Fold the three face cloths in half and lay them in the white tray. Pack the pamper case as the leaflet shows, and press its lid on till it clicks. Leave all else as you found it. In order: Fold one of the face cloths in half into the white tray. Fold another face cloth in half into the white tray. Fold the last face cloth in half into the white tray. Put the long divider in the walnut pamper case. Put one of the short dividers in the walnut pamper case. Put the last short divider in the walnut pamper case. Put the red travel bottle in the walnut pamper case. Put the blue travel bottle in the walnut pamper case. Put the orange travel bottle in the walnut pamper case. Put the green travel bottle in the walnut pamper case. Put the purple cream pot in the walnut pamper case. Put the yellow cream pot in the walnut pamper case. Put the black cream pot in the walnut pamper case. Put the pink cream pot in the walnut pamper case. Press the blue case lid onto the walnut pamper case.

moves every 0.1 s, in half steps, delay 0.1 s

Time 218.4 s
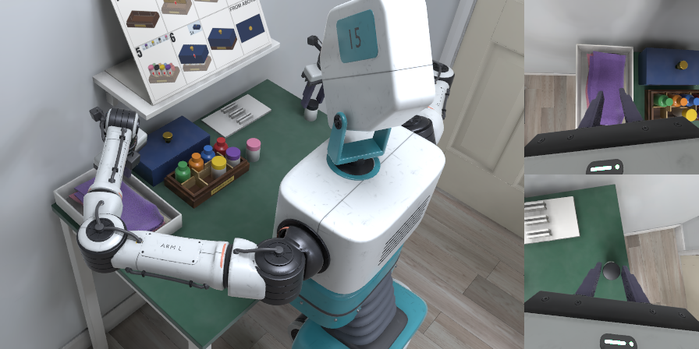C545 R559784623488597523587500549040e628714563 L429765506484595528555485582037e444708412

hold
hold
R500500500500500500496
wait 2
R500480500
R499458499
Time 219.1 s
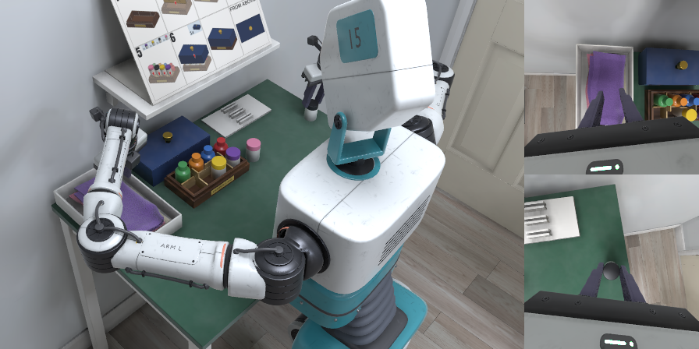C545 R559782623488597523587500549039e628714563 L429765506484595528555485582037e444708412

R495440491500498500500
R486436483500494500500
R474444467500492500500
R462458451499492501500
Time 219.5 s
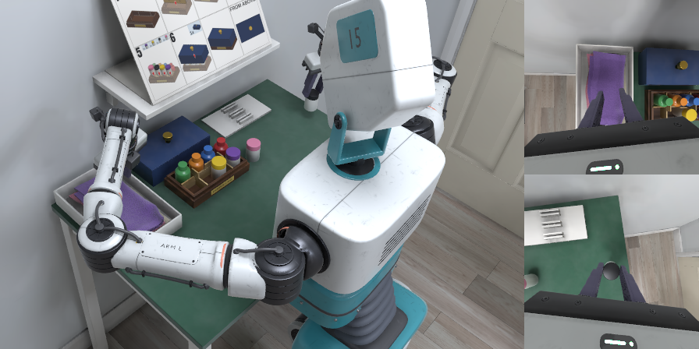C545 R556769618487597522585500552039e628712563 L429765506484595528555485582037e444708412

R454472445499492501500
R452484443500490500500
R450490440500492500500e480498508
R447492440500492500500
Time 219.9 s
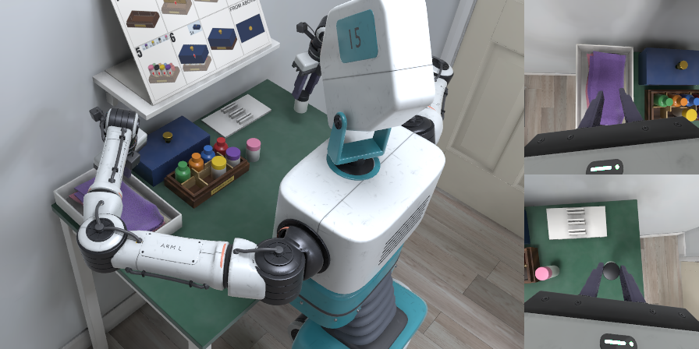C545 R545765606485596522582500558039e625712564 L429765506484595528555485582037e444708412

R445492439499492499500
R447494437497492500500
R444496437499492501500
R444496437500492500500
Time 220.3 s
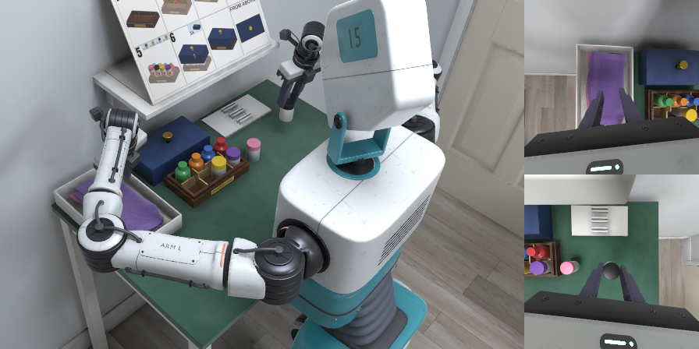C545 R533763592484597520578500563039e617713567 L429765506484595528555485582037e444708412

R445496439500492500500
R445496442499492501500
R447496443499494501500
R445496442500494500500
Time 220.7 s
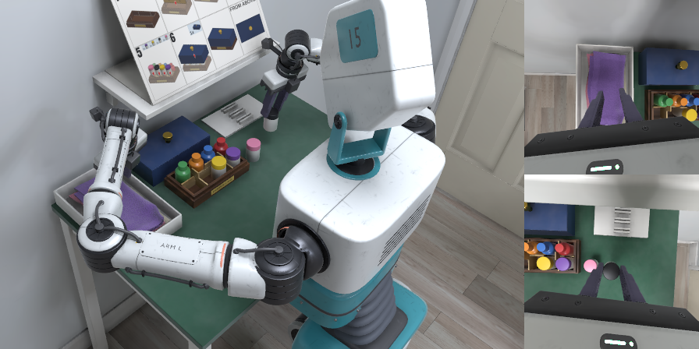C545 R521762579483597519574500567039e606715568 L429765506484595528555485582037e444708412

R447496440500492500500
R447496440499492501500
R447498443499494501500
R447498443500494500500
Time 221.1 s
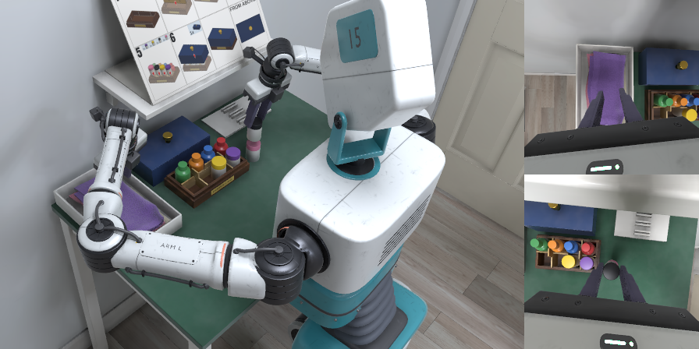C545 R509762565482597518571500571039e592716568 L429765506484595528555485582037e444708412

R445498442500494500500
R447500440500496500500
R445500442
R444500443499498501500
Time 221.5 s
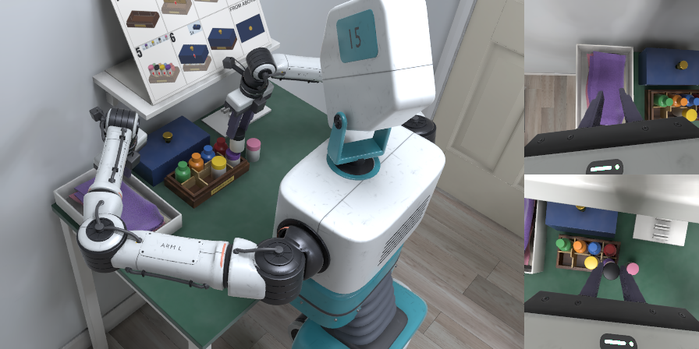C545 R497762552482597518569500573039e577717566 L429765506484595528555485582037e444708412

R444500443
R445500444501498501500
R448502450501498501500
R452506457
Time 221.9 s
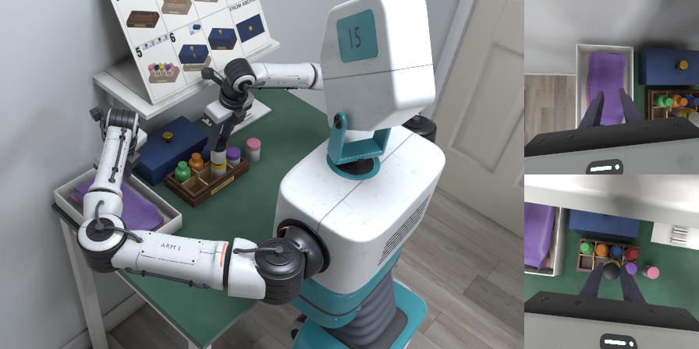C545 R486762541481597518568500574039e566717562 L429765506484595528555485582037e444708412

R470512476
R490514493
hold
R500502500
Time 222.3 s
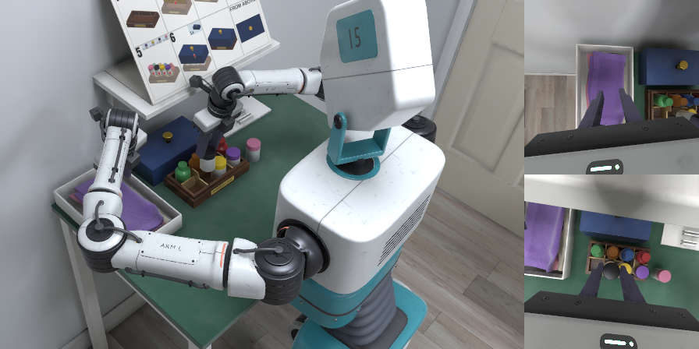C545 R481764537481597517568500574039e559717558 L429765506484595528555485582037e444708412

hold
hold
hold
R500504500
R500508500
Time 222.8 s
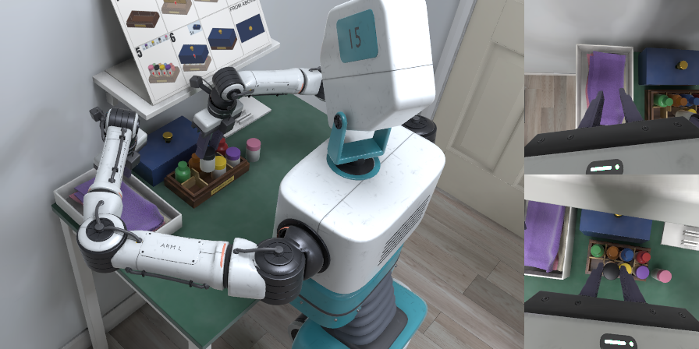C545 R481765537480597517567501574039e559717558 L429765506484595528555485582037e444708412

R500510500
R500512500
R500514500
R501512501
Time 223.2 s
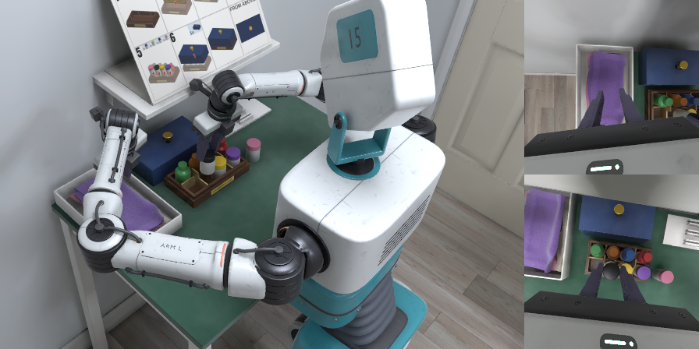C545 R481767537481597517568500574039e560719558 L429765506484595528555485582037e444708412

R500508500
R500506500
hold
hold
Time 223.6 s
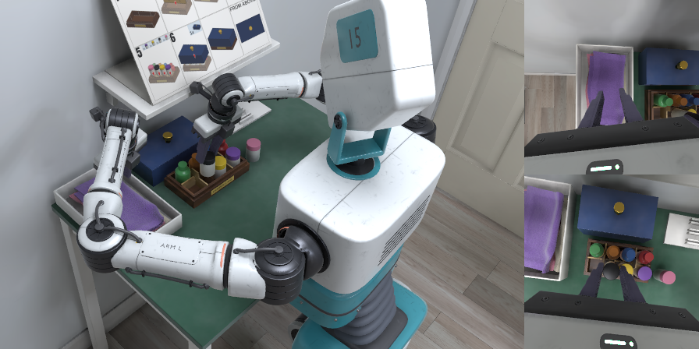C545 R481769537481597517568500574039e560719558 L429765506484595528555485582037e444708412

hold
R500502500
R500506500
R500512500
R500514500
R500514500
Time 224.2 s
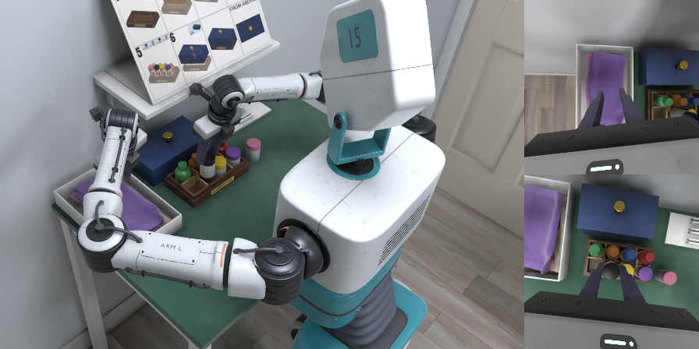C545 R481771537481597517567500574039e560721558 L429765506484595528555485582037e444708412

R500514500
R500514500
R500512500
R500508500
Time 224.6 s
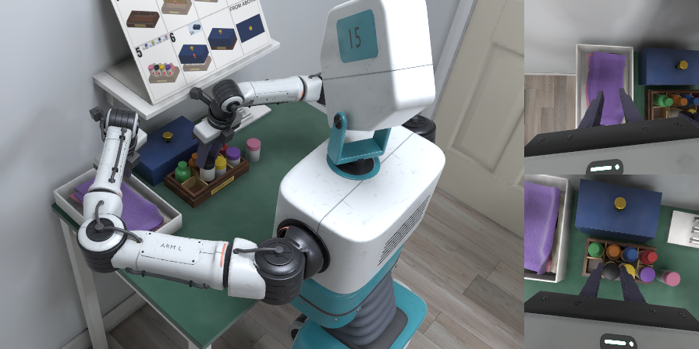C545 R481774537481597517568500574039e561722558 L429765506484595528555485582037e444708412

R500506500
hold
hold
hold
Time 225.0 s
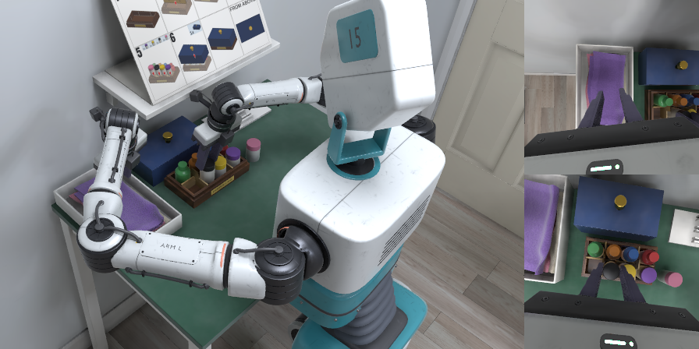C545 R481775537481597517568500574039e561722558 L429765506484595528555485582037e444708412

R500504500
R500508500
R501512499
R500512500
R500510500
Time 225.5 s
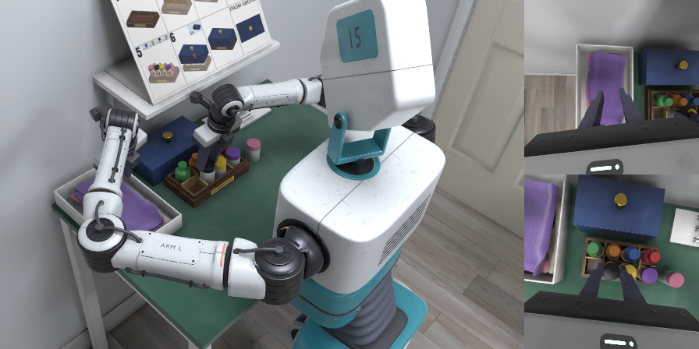C545 R481777537481597517568500574039e561723558 L429765506484595528555485582037e444708412

R500506500
R500504500
hold
hold
R500502500501500499510
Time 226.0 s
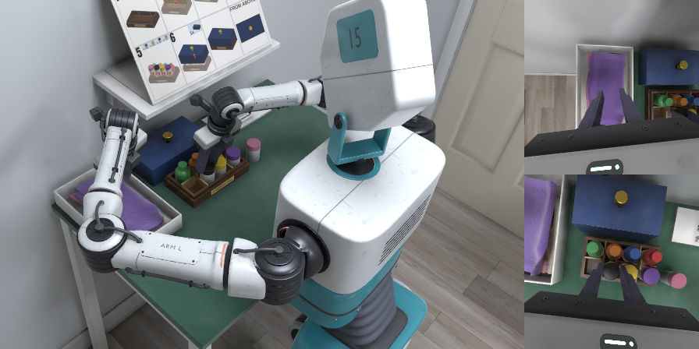C545 R481778537480597517568500574039e561724557 L429765506484595528555485582037e444708412

hold
R500500500500500500505
hold
hold
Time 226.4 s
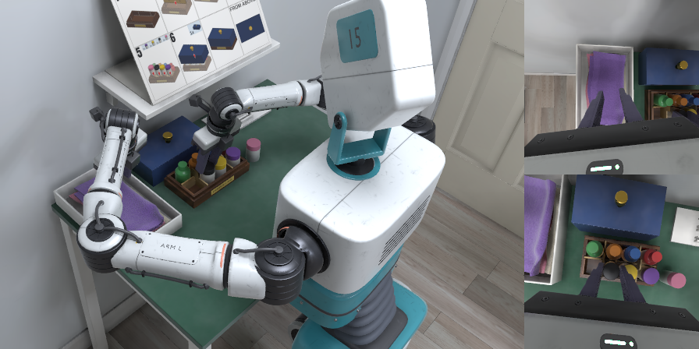C545 R481778537481597518568500574049e561723557 L429765506484595528555485582037e444708412

R500500500
hold
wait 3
R510484502500500500505
R520470506500500500509
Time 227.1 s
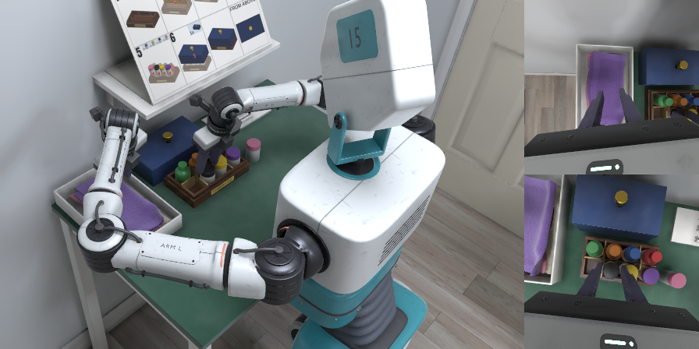C545 R481778537481597518568500574044e561723558 L429765506484595528555485582037e444708412

R531468515
R539476524499500499512
R543488534
R547496541500502500500
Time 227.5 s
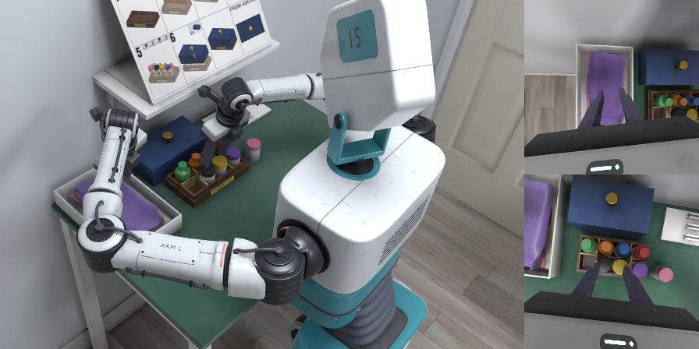C545 R488772541481597517567500574056e569721562 L429765506484595528555485582037e444708412

R549498547
R552498550500502500504
R551500551
R549500553
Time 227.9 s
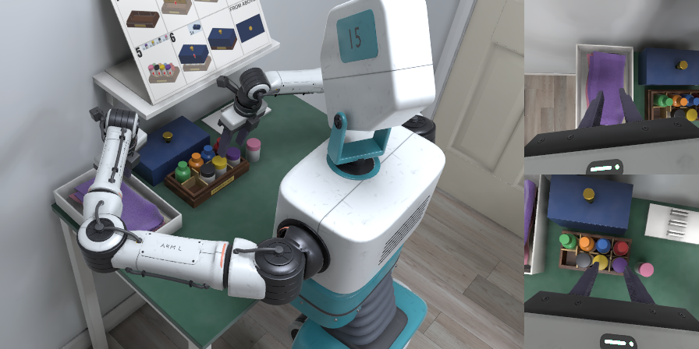C545 R499771552481596518568500573060e583720567 L429765506484595528555485582037e444708412

R549502555
R548508557499502499500
R542516554499504499500
R531524548
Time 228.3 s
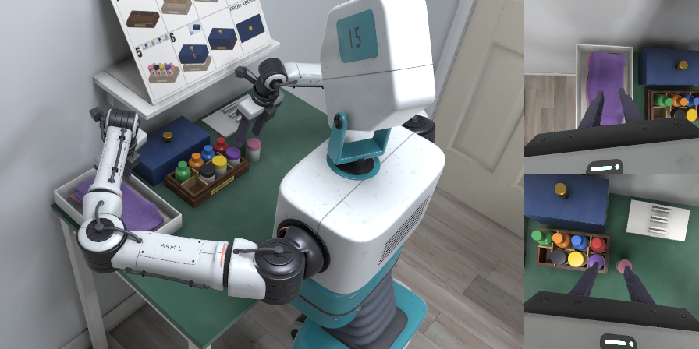C545 R510773564481597517569500572060e597719568 L429765506484595528555485582037e444708412

R515536530
R500546514
R494540505
R496528504
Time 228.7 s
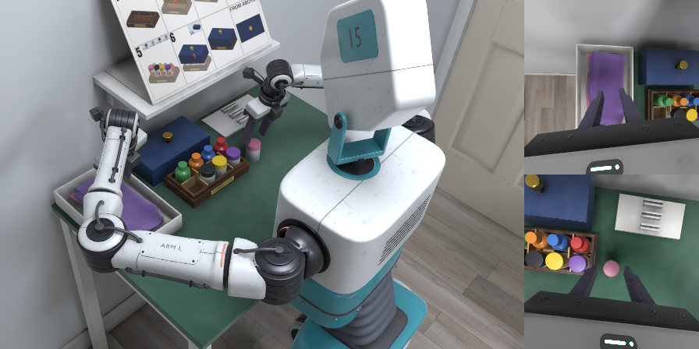C545 R512781570482597517570500572060e599721568 L429765506484595528555485582037e444708412

R499514501
hold
hold
hold
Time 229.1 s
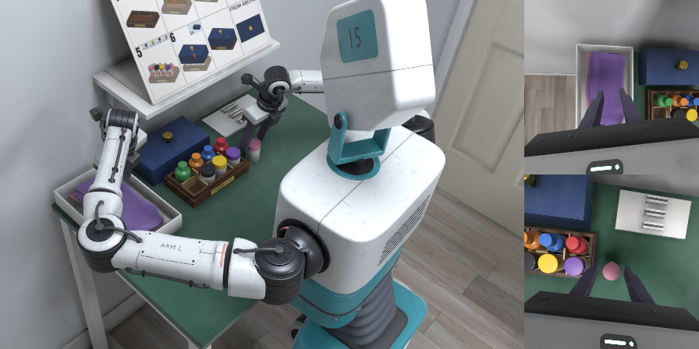C545 R512784570482597518570500572060e599722567 L429765506484595528555485582037e444708412

hold
R499500501500500500488
hold
R500500500
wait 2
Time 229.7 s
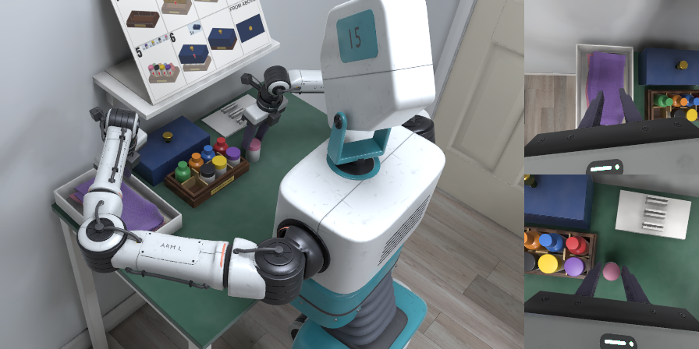C545 R512784570482597518570500572048e599722567 L429765506484595528555485582037e444708412

hold
R500500500500500500488
hold
hold
hold
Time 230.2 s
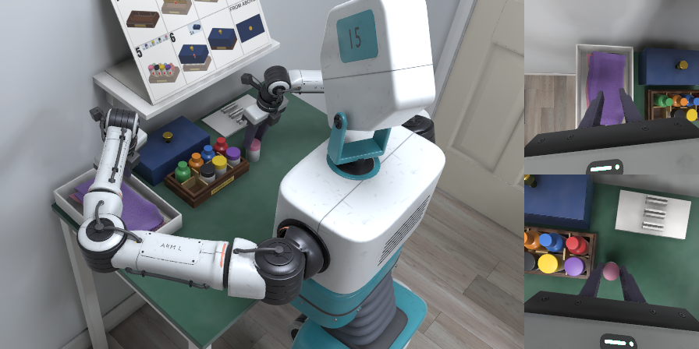C545 R512784570482597518570500572039e599722567 L429765506484595528555485582037e444708412

R500500500500500500496
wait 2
R500484500
R501466501
R501448501
R499438499
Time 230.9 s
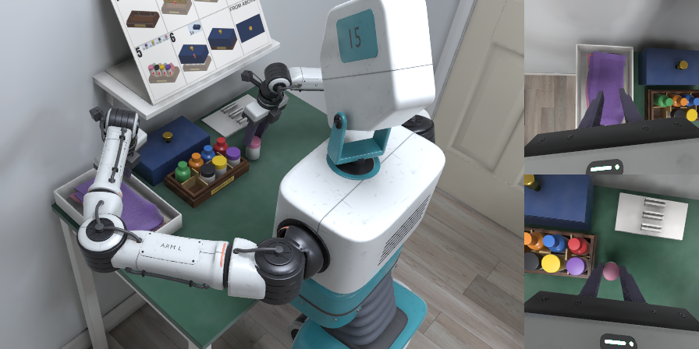C545 R512780570482597518570500572039e599721568 L429765506484595528555485582037e444708412

R495434491
R489436483
R481454474
R473474465500498500500
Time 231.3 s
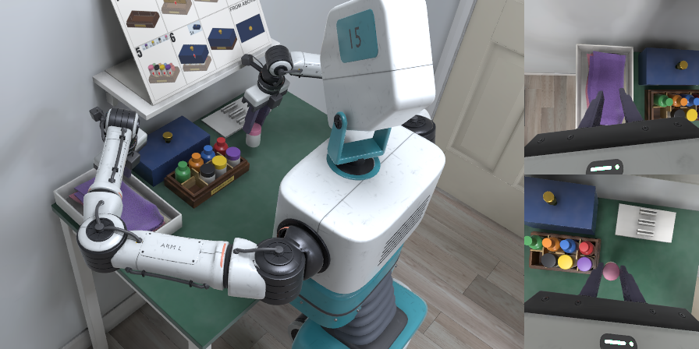C545 R510765568481597518570500572039e594715569 L429765506484595528555485582037e444708412

R462486456
R454490450500496500500
R452496446
R452498446501498501500
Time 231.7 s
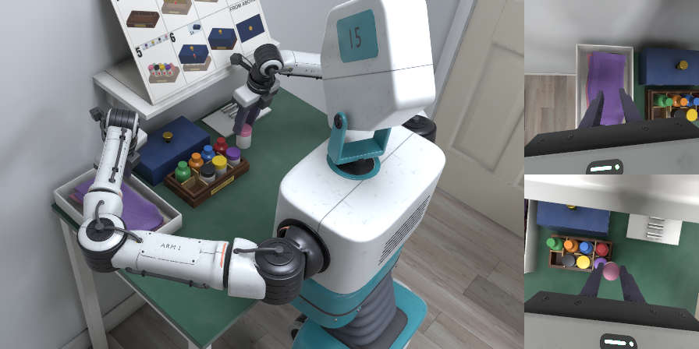C545 R502762558482597517568500573039e582715567 L429765506484595528555485582037e444708412

R454498450
R455498452499498501500
R455500452
R453500453
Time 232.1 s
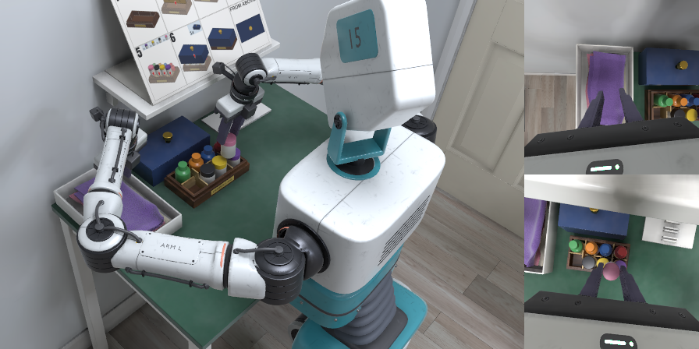C545 R493761548481597517567500574039e573715564 L429765506484595528555485582037e444708412

R453500453
R453500453
R452500452
R451502453
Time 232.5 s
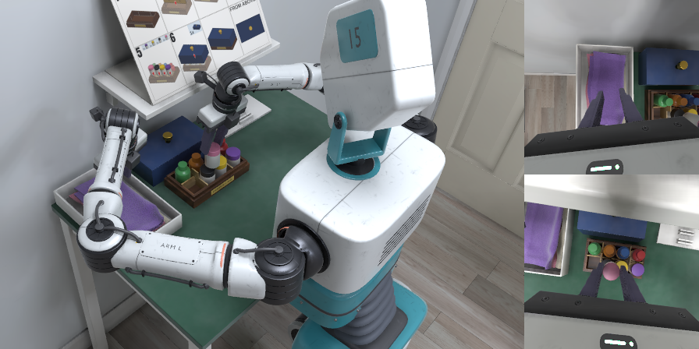C545 R481762536481597517567500574039e557714557 L429765506484595528555485582037e444708412

R457508460
R468514472
R484520485
R495524494
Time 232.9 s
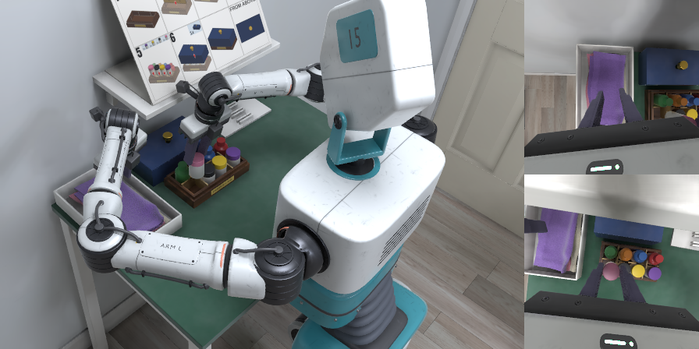C545 R473763529481597517567500574039e550714552 L429765506484595528555485582037e444708412

R500522500
R501518501
R501514501
R500514500
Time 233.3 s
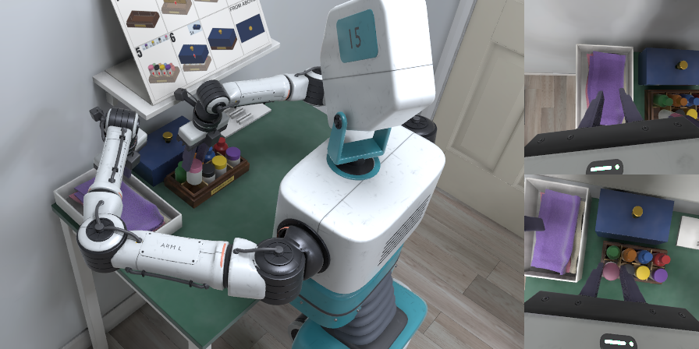C545 R472769528480597517567501574039e551717552 L429765506484595528555485582037e444708412

R500514500
R500512500
R500506500501500499500
R500502500
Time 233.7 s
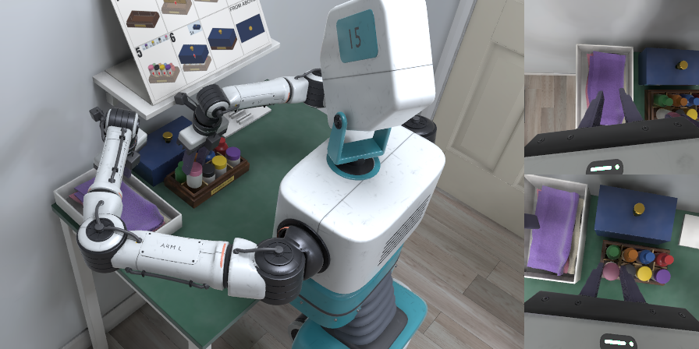C545 R472771528481597517567500574039e551718552 L429765506484595528555485582037e444708412

hold
hold
hold
R500504500
R500508500e501512499
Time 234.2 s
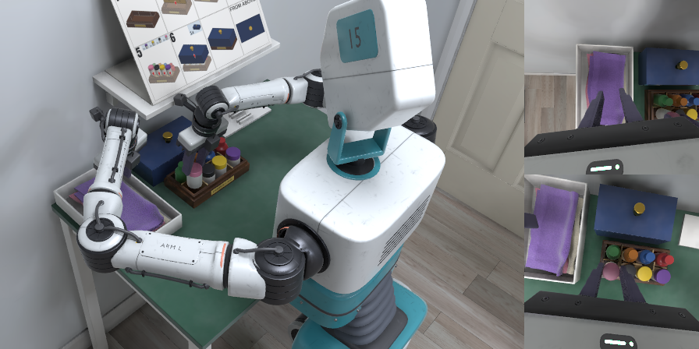C545 R472772528481597518567500574039e550718552 L429765506484595528555485582037e444708412

R501512501
R500512503
R499510501
R500508500
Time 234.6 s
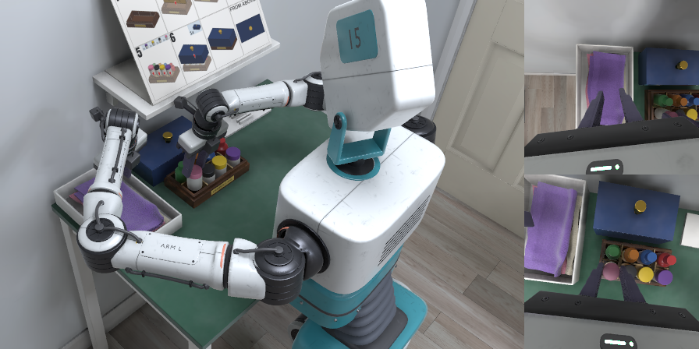C545 R472774528481597518567500574039e551720551 L429765506484595528555485582037e444708412

hold
hold
R500500500
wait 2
R500504500
R500508500
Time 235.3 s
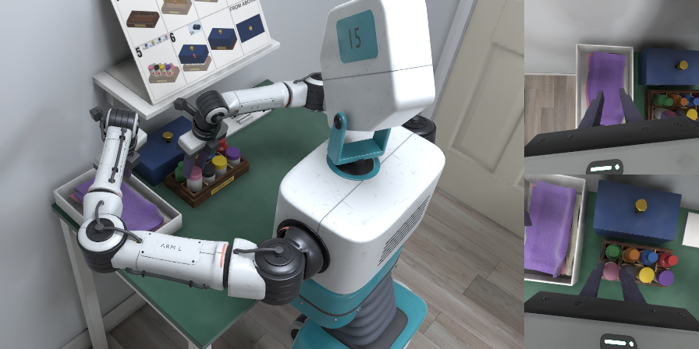C545 R472775528481597518567500574039e551721551 L429765506484595528555485582037e444708412

R500510500
R500512500
R500510500
R500506500
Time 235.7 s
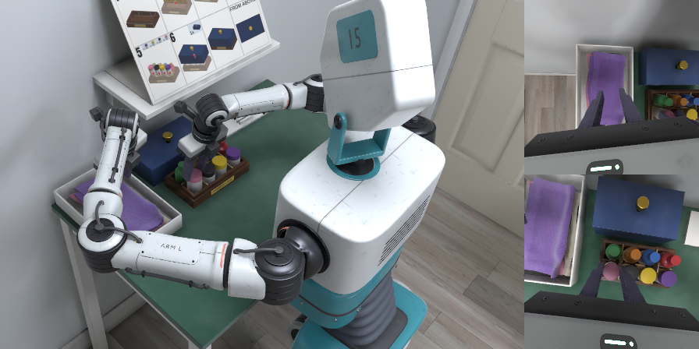C545 R472778528481597517567500574039e551722551 L429765506484595528555485582037e444708412

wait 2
R500500500
hold
R500500500500500500510
hold
R500500500500500500505
hold
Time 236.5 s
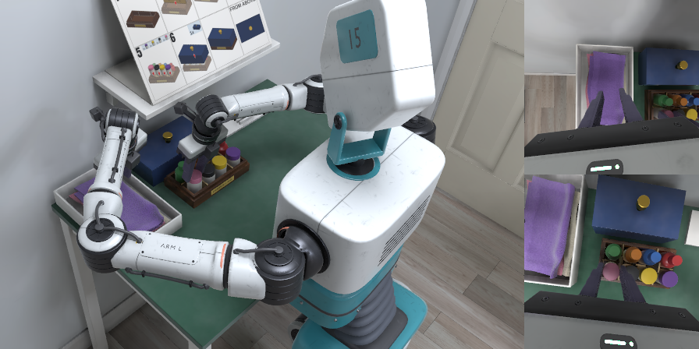C545 R472778528481597517567500574039e551722551 L429765506484595528555485582037e444708412

R500498500
hold
hold
hold
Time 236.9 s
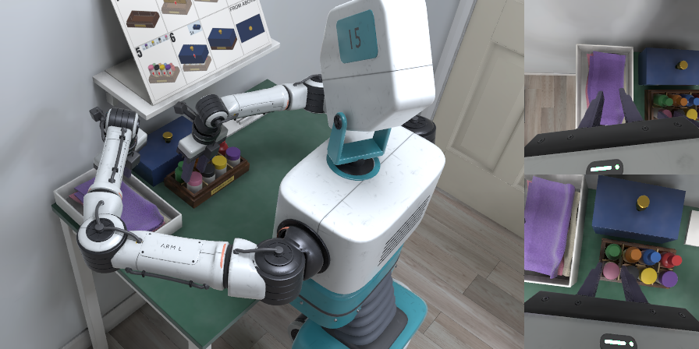C545 R472778528481597518567500574044e551722551 L429765506484595528555485582037e444708412

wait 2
R503482503504500504503
R504466504510500510500
R501464510512500516500
R498470516516500518500
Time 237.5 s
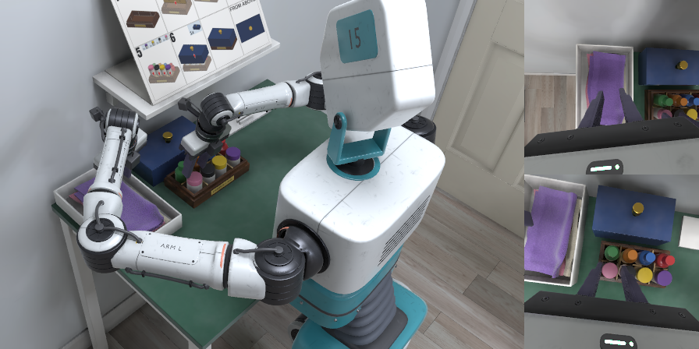C545 R473772529474594523567500574047e553720553 L429765506484595528555485582037e444708412

R492476524518500519500
R486480529519500520500
R483486535519500520500
R479490536519500520500
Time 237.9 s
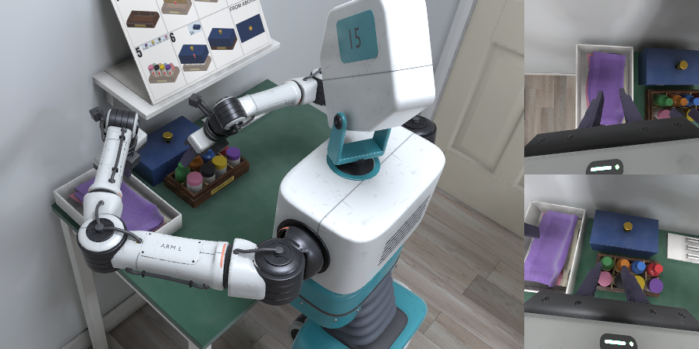C545 R470768536460584536567500574047e557719556 L429765506484595528555485582037e444708412

R479494542518500519500
R477498546518500519500
R474502552519500520500
R470506556519500520500
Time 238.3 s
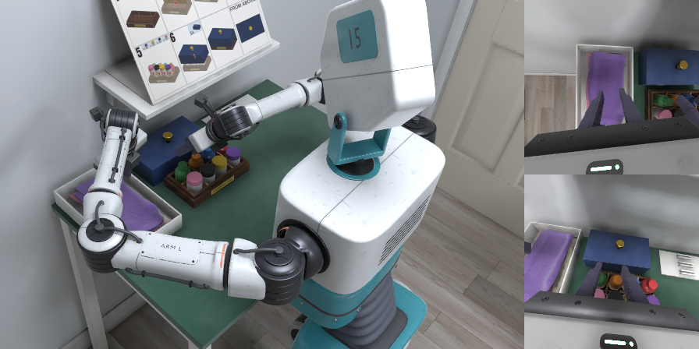C545 R465767546448571547567500574047e560720558 L429765506484595528555485582037e444708412

R469512554515500519500
R466516551511500515500
R464520547508500509500
R463524543505500506500
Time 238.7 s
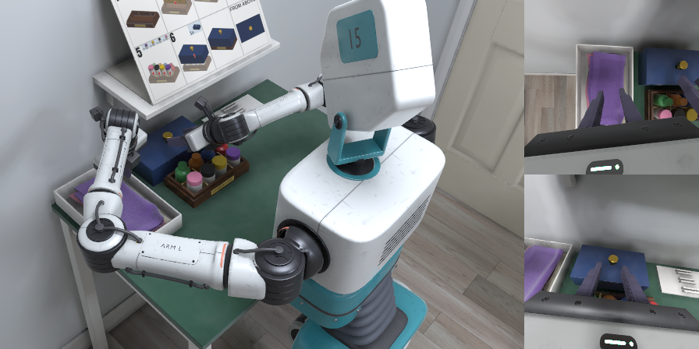C545 R457770557441561554567500574047e562723558 L429765506484595528555485582037e444708412

R468530536
R472530529501500501500e492520488
R478522521
R485518514
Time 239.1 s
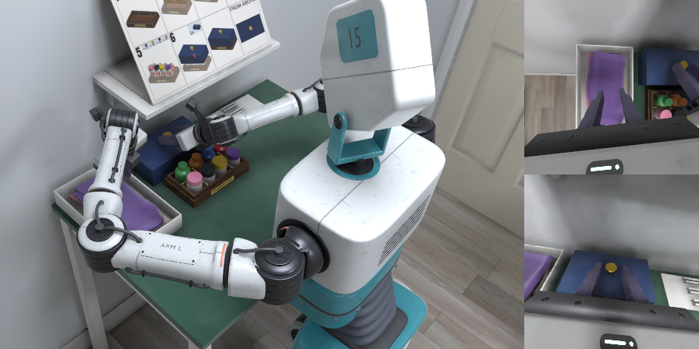C545 R451777564441559554568500574047e560726556 L429765506484595528555485582037e444708412

R493508507
R499502501
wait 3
R500500500500500500476
hold
R499500499
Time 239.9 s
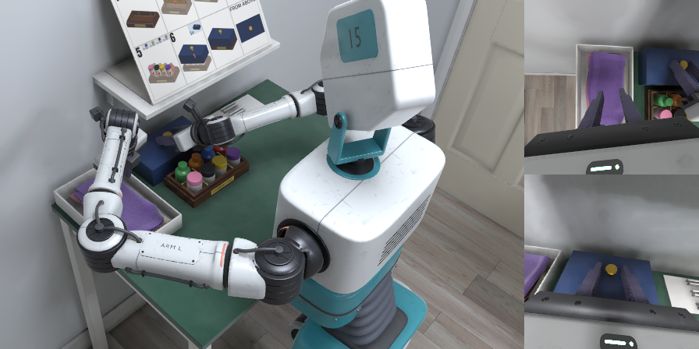C545 R450778565440559554567500574047e559727555 L429765506484595528555485582037e444708412

hold
hold
hold
R500500500500500500490
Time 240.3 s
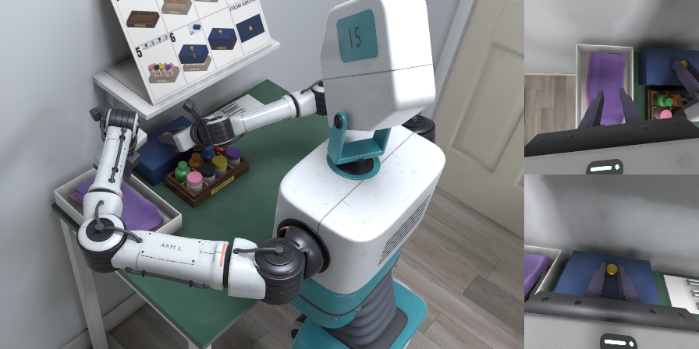C545 R450778565440559554567500574027e559727555 L429765506484595528555485582037e444708412

R500500500500500500490
R499500499500500500490
hold
hold
hold
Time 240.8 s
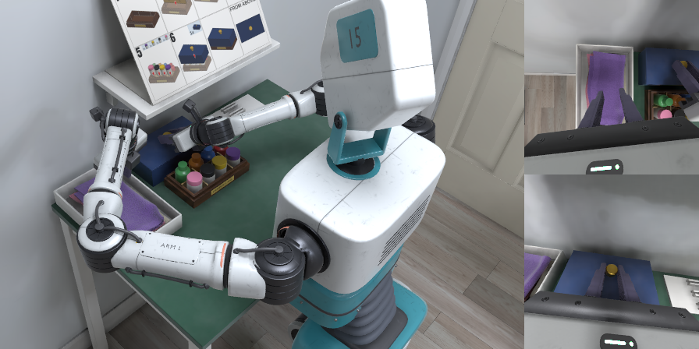C545 R450778565440559554567500574027e559727555 L429765506484595528555485582037e444708412

R500490500
R500480500501500501500
R501468501
R503462500501500501500
R503460497503500503500
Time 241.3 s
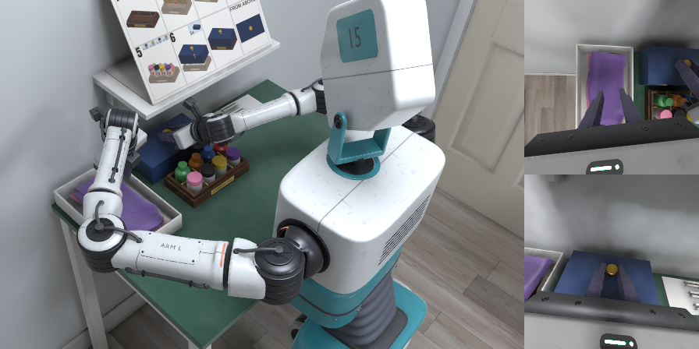C545 R450773565440558555567500574027e559724556 L429765506484595528555485582037e444708412

R506460497504500504500
R509460495505500506500
R512462492505500506500
R514464492505500506500
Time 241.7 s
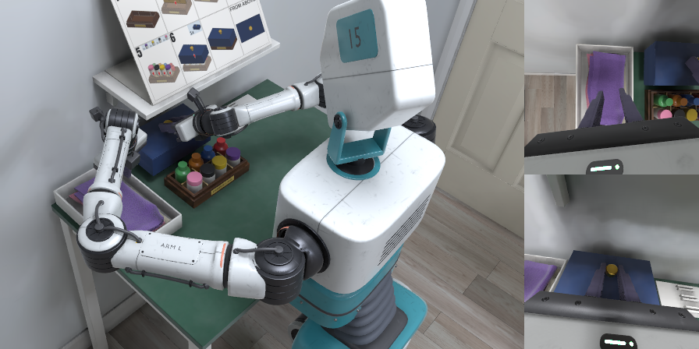C545 R451764563438554557567500574027e561721558 L429765506484595528555485582037e444708412

R514462492505500506500
R516462491505500506500
R517464489505502506500
R522470488505502506500
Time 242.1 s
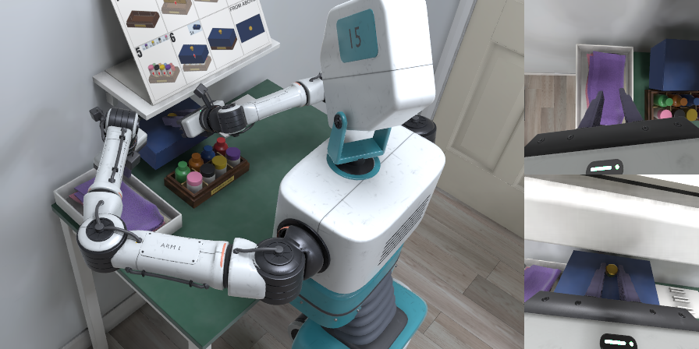C545 R455756561436549559567500574027e563719560 L429765506484595528555485582037e444708412

R523476487504500504500
R529484484
R533490483499500499500
R535496481496500496500
